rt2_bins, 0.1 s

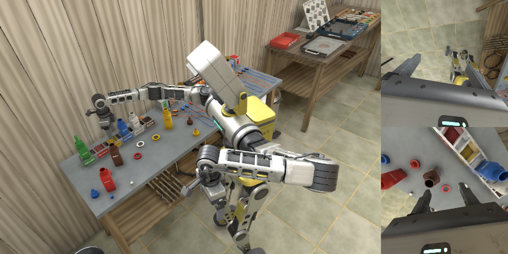R 559 -401 203, 0 -1 -100, -28 -96 1, 68. L 303 317 360, 0 0 -100, 0 -100 0, 110. Base. Camera 487 751 1095, -24 -72 -65, -92 39 -9

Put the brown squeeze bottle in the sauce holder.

0 132 137 123 128 128 138 97 128 128 128 128 128 128 0 128 128 128
